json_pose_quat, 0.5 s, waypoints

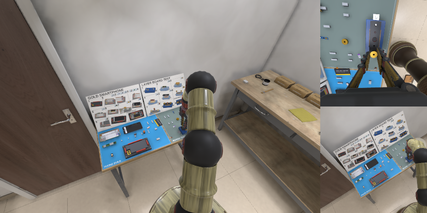R 469 -481 86, 0 -1 -100, -98 18 0, 22. Camera 40 131 992, 54 -47 -70, -65 -76 0
{"arm": {"position": [0.469, -0.481, 0.086], "rotation": [0.002, 0.640, -0.769, 0.003], "gripper": 0.022}}

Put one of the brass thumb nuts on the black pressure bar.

{"arm": {"position": [0.470, -0.482, 0.083], "rotation": [0.002, 0.639, -0.769, 0.003], "gripper": 0.014}}
